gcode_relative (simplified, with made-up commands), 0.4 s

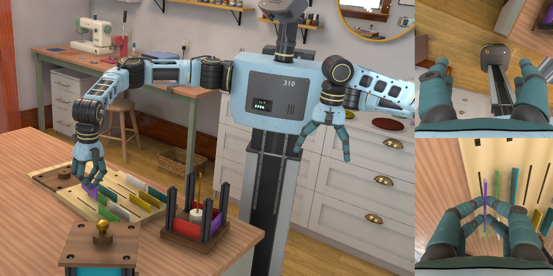R 496 -468 96, 0 0 -100, -85 53 0, 0, tips 19 -5 130, 19 9 131, -19 8 131, -19 -6 130. L 370 168 278, 0 0 -100, 0 -100 0, 112, tips 19 66 131, 19 -66 131, -19 -66 131, -19 66 131. Base. Camera 1513 147 712, -90 -24 -36, -28 96 8

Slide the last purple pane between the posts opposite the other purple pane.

T1 G91 G1 X-4.0 Y57.2 Z42.4 A0.1 B0.1 C-15.2 S0.0
